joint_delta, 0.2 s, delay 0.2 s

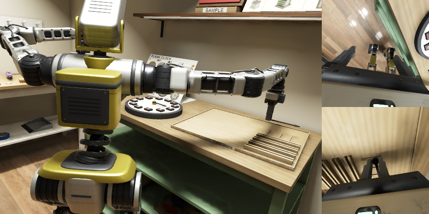R joints 72 95 -66 55 -92 96 -94, 253 -720 78, 0 0 -100, 81 -58 0, 19. L joints 114 47 -91 117 -68 97 -109, 360 162 171, 0 0 -100, 0 -100 0, 110. Torso joints 344. Base. Camera -744 -204 388, 96 -2 -29, 1 -100 8

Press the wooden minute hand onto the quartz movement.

R557532467731525531570481 L499501500501499499500500 T501 B500500500
